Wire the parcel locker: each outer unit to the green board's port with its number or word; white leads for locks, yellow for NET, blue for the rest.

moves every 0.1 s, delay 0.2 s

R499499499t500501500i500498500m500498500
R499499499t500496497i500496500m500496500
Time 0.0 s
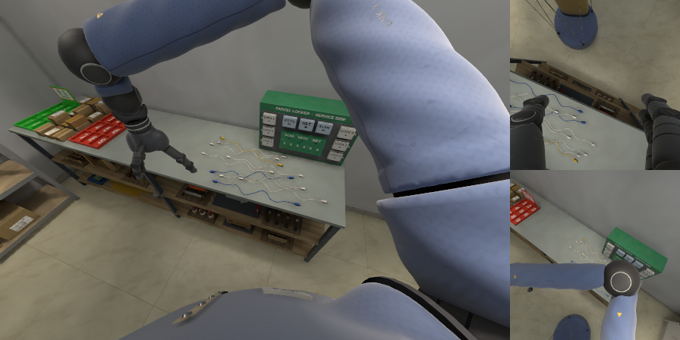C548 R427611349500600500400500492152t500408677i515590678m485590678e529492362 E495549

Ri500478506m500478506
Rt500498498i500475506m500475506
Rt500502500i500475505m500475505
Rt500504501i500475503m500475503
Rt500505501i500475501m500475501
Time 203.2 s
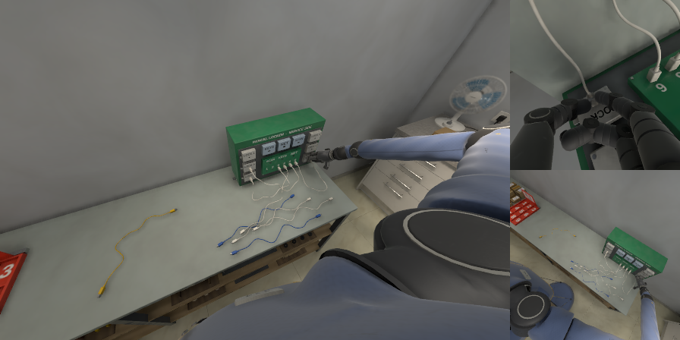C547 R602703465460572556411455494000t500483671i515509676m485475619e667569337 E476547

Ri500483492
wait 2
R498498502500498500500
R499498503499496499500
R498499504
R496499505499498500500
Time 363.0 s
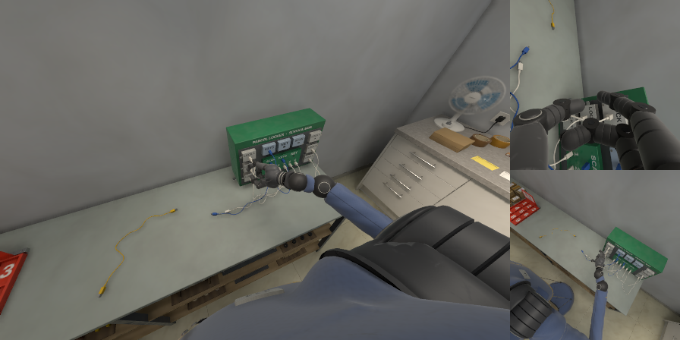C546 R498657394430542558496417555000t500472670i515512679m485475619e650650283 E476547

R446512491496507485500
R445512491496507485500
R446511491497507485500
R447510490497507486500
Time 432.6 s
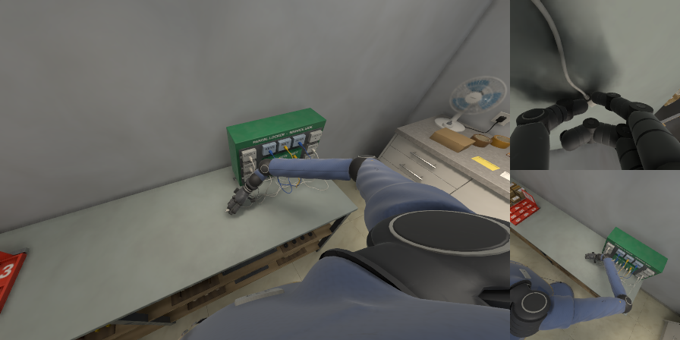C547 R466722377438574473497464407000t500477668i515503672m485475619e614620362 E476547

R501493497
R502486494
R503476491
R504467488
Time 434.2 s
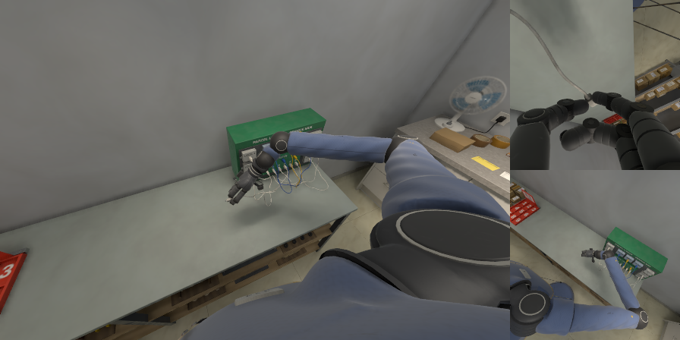C547 R477668361438575476492464407000t500479668i515504673m485475619e636595361 E476547

R542508477499510500500
R543517479499510501500
R542524481499511501500
R543526483499511500500
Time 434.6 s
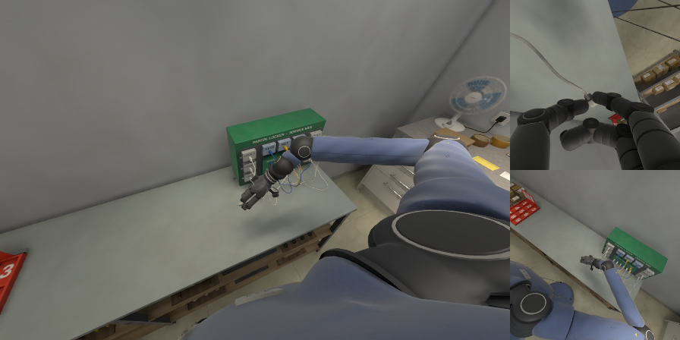C547 R495666351435575486478464410000t500479668i515504673m485475619e658585344 E476547

R544526485499510500500
R545524488499510500500
R546522489499511500500
R548519492500511500500
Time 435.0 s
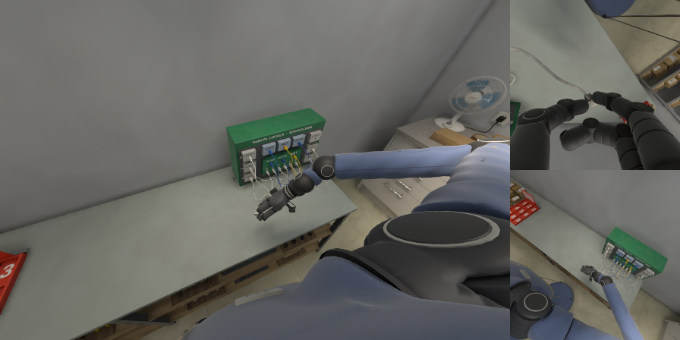C547 R511676346433574494466462414000t500479668i515504673m485475619e669577333 E476547

R550515495500511500500
R550512498500511500500
R551508500499511500500
R551505503499511500500
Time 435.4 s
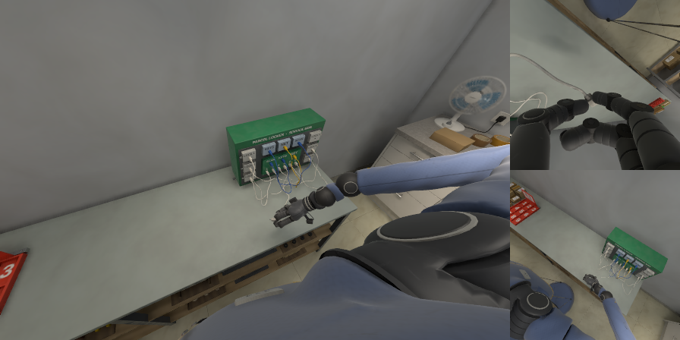C546 R531684343433574504453461421000t500479668i515504673m485475619e679562321 E476547

R552502506500511499500
R551499507500510499500e507463480
R550496509500510500500
R550494511500511500500
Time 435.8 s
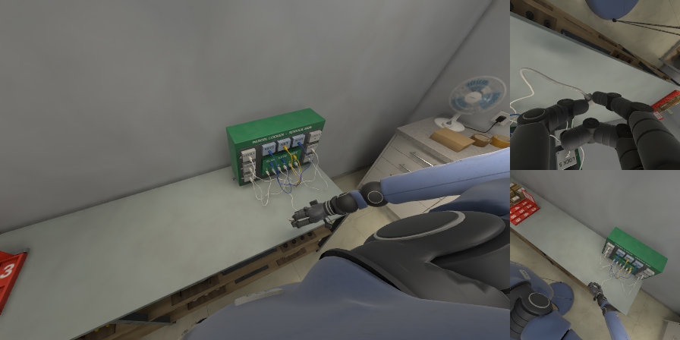C546 R556687346435575515439461431000t500479668i515504673m485475619e684541310 E476547

R550492513499511500500
R548490516499511500500
R546489520500511500500
R544488522500511499500
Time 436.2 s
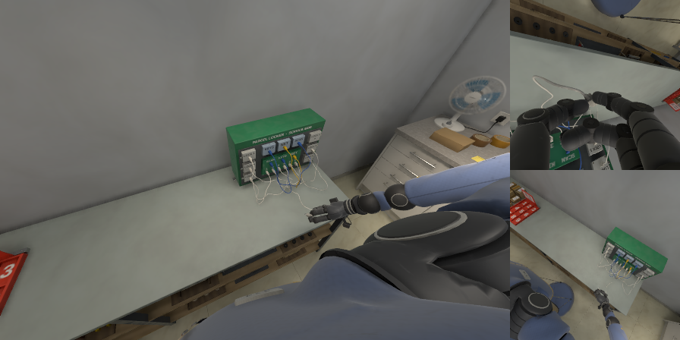C546 R577685352438575523430460441000t500479668i515504673m485475619e685527303 E476547

R542488526500511499500
R538486529500511500500
R535485533500511500500e501490488
R531485537499511500500
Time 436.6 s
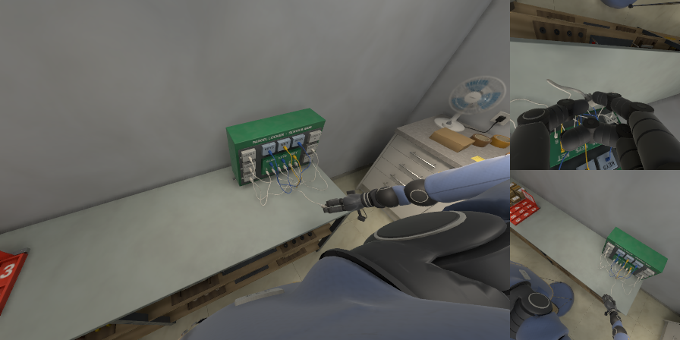C546 R596680363443575533421460454000t500479668i515504673m485475619e684517298 E476547

R525484540499511499500
R521483543500511499500
R515483546500511499500
R510483548500511500500
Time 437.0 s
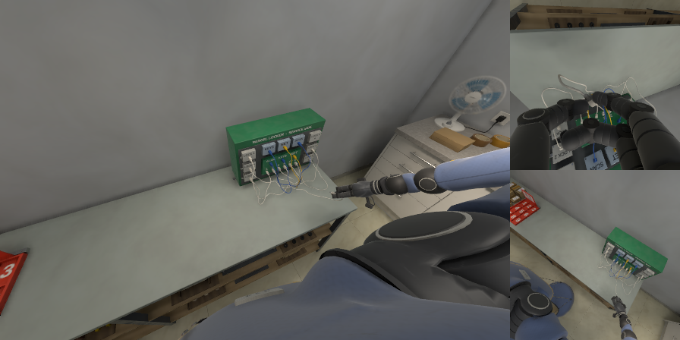C546 R607675377448576539415459466000t500479668i515504673m485475619e685515295 E476547

R505484548500511500500
R502484549500511499500
R500483549500511499500
R498483549500511499500
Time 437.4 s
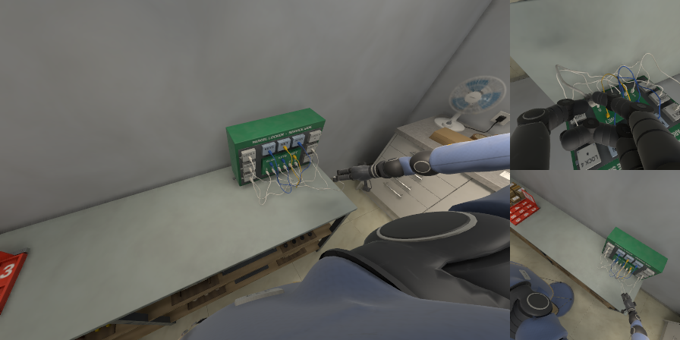C546 R613669397454576546411459480000t500479668i515504673m485475619e685517296 E476547

R497484549500511499500
R496485550500511500500
R496486550500510500500
R494488550500508499500
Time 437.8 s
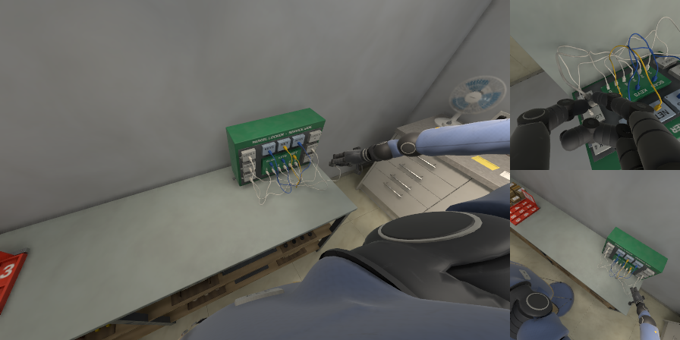C546 R613662422464577553409460496000t500479668i515504673m485475619e685527302 E476547

R491491549500506499500
R488494547
R487496542
R487498535500501499500
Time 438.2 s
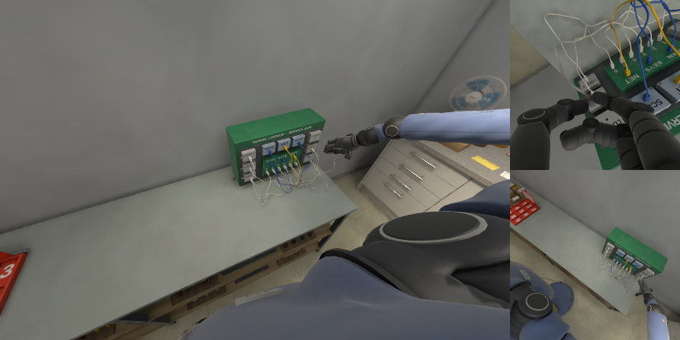C547 R611658441469577555409460505000t500479668i515504673m485475619e684537309 E476547

R490499524
R492498515
R496497506
hold
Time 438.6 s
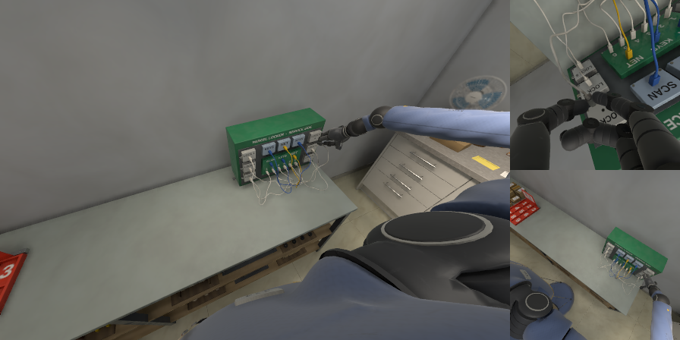C547 R606658456470578555408460506000t500479668i515504673m485475619e680550318 E476547

R499498498
hold
hold
hold
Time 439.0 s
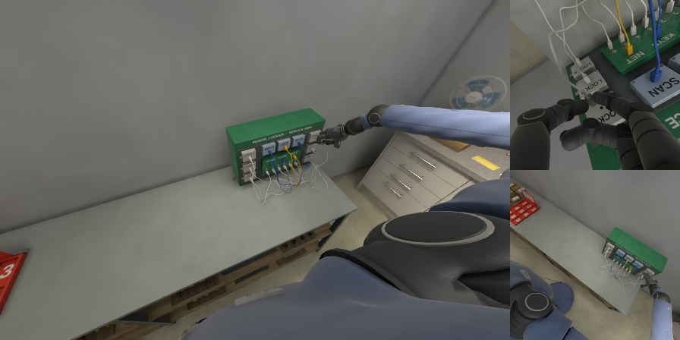C547 R605658458470578556408460506000t500479668i515504673m485475619e679552320 E476547

R498498501502499501500
R496498504504498502500
R495498507505498502500
R494498508505498502500
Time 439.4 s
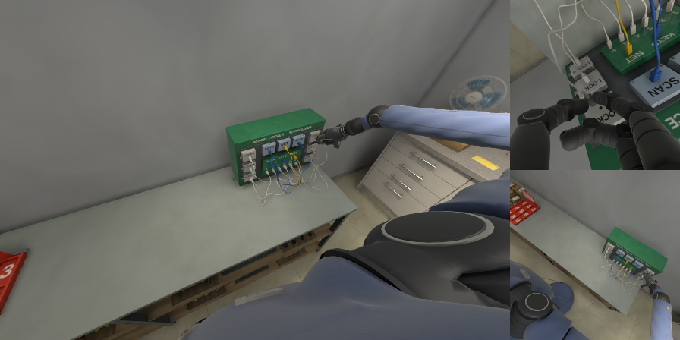C547 R605658459469576557409460505000t500479668i515504673m485475619e679552320 E476547

R494499508503498501500
R495499507502499501500
R496498505
R497498503
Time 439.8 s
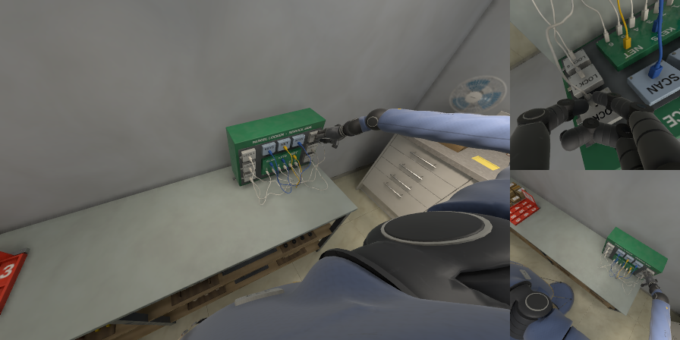C547 R602658464466572560410457500000t500479668i515504673m485475619e679555321 E476547

R498498503
R498498502
hold
R498498501
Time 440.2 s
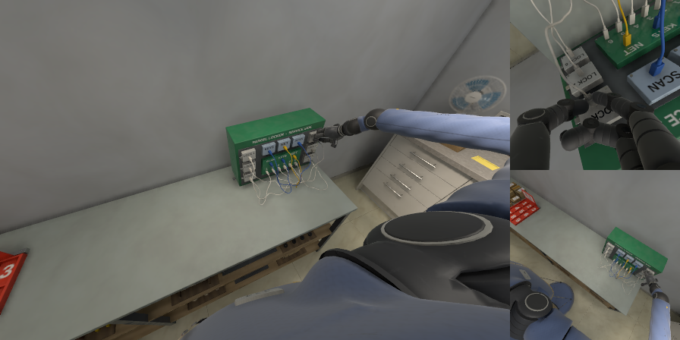C547 R602658465465572560410457500000t500479668i515504672m485475619e678556322 E476547

hold
hold
Rt500511501
Rt500518499
Rt500518498
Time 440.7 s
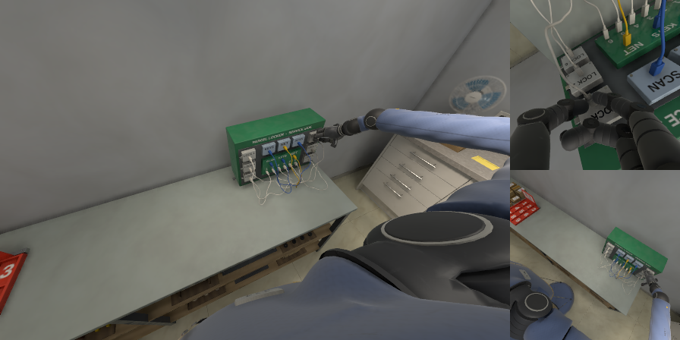C546 R602658465465572560410457500000t500479669i515504672m485475619e678556322 E476547

hold
Ri500482490
hold
Ri500480489
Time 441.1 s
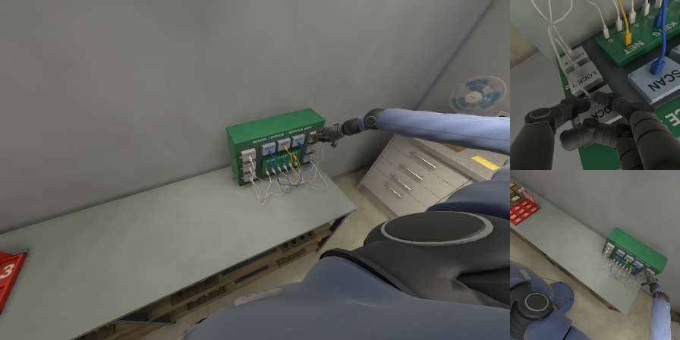C547 R602658465466572560410457500000t500481673i515506673m485475619e678556322 E476547

hold
hold
hold
hold
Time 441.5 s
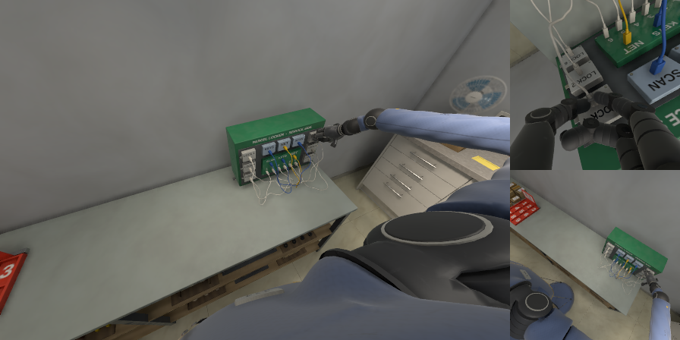C547 R602658465466572560410457500000t500481673i515506673m485475619e678556322 E476547

hold
hold
hold
hold
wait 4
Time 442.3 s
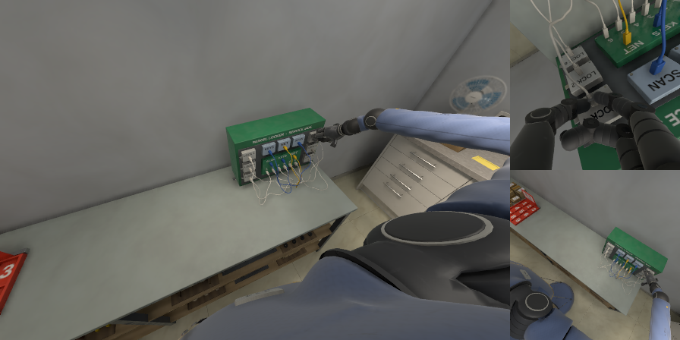C547 R602658465466572560410457500000t500481673i515506673m485475619e678556322 E476547

hold
hold
hold
hold
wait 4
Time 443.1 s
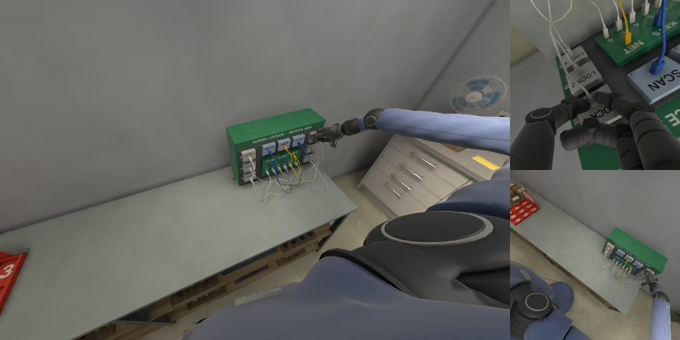C547 R602658465466572560410457500000t500481673i515506673m485475619e678556322 E476547

hold
hold
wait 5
R499498500499498499500
R499498502497497498500
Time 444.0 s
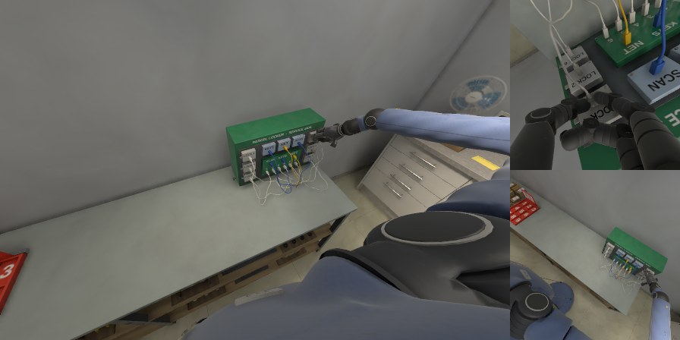C547 R602658465466572560410457500000t500481673i515506673m485475619e678556322 E476547

R498498504
R498499504
R498499505499500500500
R497500505
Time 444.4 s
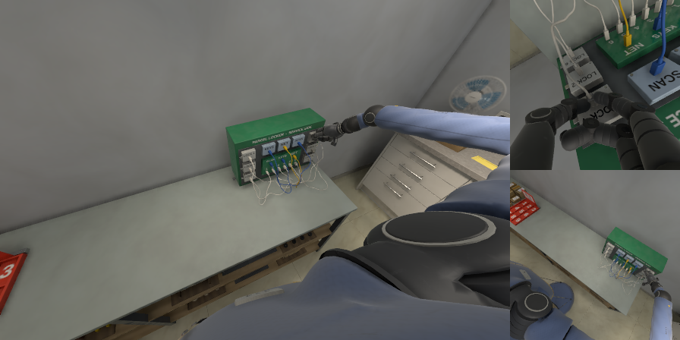C547 R601658466465574557409458499000t500481673i515506673m485475619e677558324 E476547

R497500505
R497500505501500500500
hold
hold
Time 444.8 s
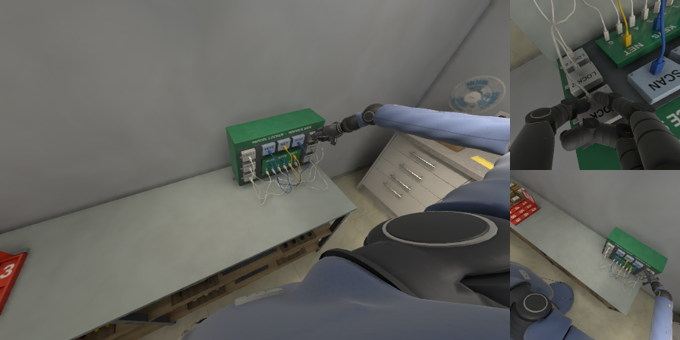C546 R601658467465575556409459499000t500481673i515506672m485475619e676559325 E476547

R499499501
R500498498
hold
hold
R499498499t500495499i500508504
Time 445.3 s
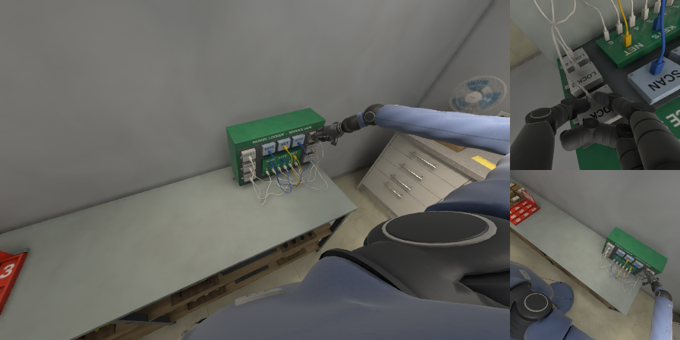C547 R602658466465575556409459499000t500481673i515506673m485475619e677558324 E476547

Rt500485500i500513507
Rt500487498i500515507
Rt500487498i500510505
Rt500497497i500499500
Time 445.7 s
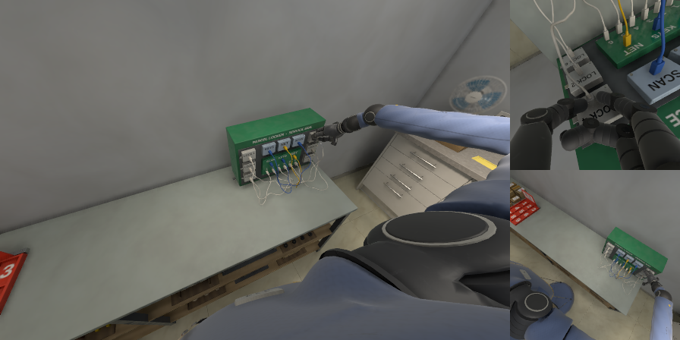C547 R601658466465575556409458499003t500470672i515516679m485475619e677558324 E476547

Rt500502499i500493499
Rt500505500i500490497
Rt500505500i500495498
hold
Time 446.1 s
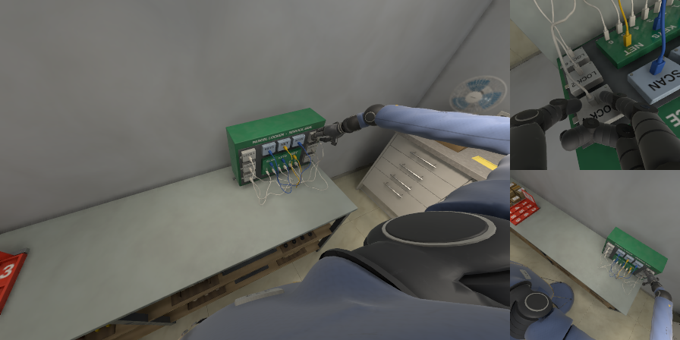C547 R602658466465575556409458499003t500469670i515513679m485475619e677558323 E476547

Ri500501501
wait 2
R502494494
R505489488
R509483479
